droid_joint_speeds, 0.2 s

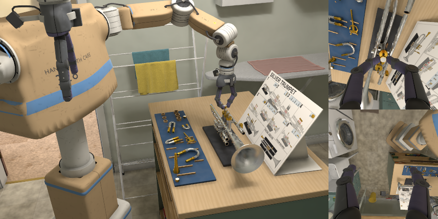R joints 163 26 -125 105 -84 61 26, 297 -259 568, 0 0 -100, -57 82 0, 126, tips 0 -74 146, 0 74 147. L joints 96 49 -126 67 -62 15 -16, 419 491 183, -1 0 -100, 60 80 0, 11, tips 0 14 145, 0 -13 146. Torso joints 712. Base. Camera 728 -716 784, -40 80 -44, 91 42 -6

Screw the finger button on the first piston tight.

[-0.04, 0.06, 0.05, 0.10, 0.06, -0.06, 0.13, 0.00, 0.000, 0.000, 0.000, 0.000, 0.000, 0.000, -0.09, -0.01, 0.06, -0.06, 0.01, -0.01, -2.10, 1.00, 0.000, 0.006, 0.002, 0.000, 0.000, 0.000, 0.021, 0.000, 0.000, 0.00]
